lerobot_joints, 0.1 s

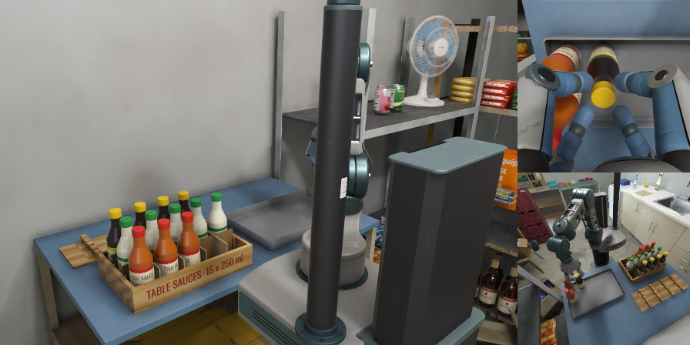R joints 53 -11 4 111 -1 65 -88, 402 -354 191, 0 1 -100, 69 72 0, 39, tips 0 -29 157, 30 0 157, 0 29 157, -30 0 157. Torso joints 589. Base. Camera -469 641 613, 73 -60 -32, -63 -78 1
{"j1.pos": 53.3, "j2.pos": -10.7, "j3.pos": 4.0, "j4.pos": 110.8, "j5.pos": -0.5, "j6.pos": 65.4, "j7.pos": -88.1, "grip.pos": 25, "thumb_x.pos": 0.0, "thumb_y.pos": -29.4, "thumb_z.pos": 157.3, "index_x.pos": 29.5, "index_y.pos": 0.0, "index_z.pos": 157.3, "middle_x.pos": 0.0, "middle_y.pos": 29.0, "middle_z.pos": 157.0, "ring_x.pos": -29.7, "ring_y.pos": 0.0, "ring_z.pos": 157.4, "t1.pos": 589.1, "forward.pos": 0.0, "left.pos": 0.0, "turn_left.pos": 0.0}

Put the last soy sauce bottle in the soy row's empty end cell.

{"j1.pos": 53.4, "j2.pos": -10.8, "j3.pos": 5.0, "j4.pos": 113.5, "j5.pos": -0.4, "j6.pos": 61.5, "j7.pos": -88.1, "grip.pos": 13, "thumb_x.pos": 0.0, "thumb_y.pos": -17.4, "thumb_z.pos": 157.3, "index_x.pos": 17.5, "index_y.pos": 0.0, "index_z.pos": 157.3, "middle_x.pos": 0.0, "middle_y.pos": 18.0, "middle_z.pos": 157.0, "ring_x.pos": -17.7, "ring_y.pos": 0.0, "ring_z.pos": 157.4, "t1.pos": 589.1, "forward.pos": 0.1, "left.pos": 0.0, "turn_left.pos": 0.0}
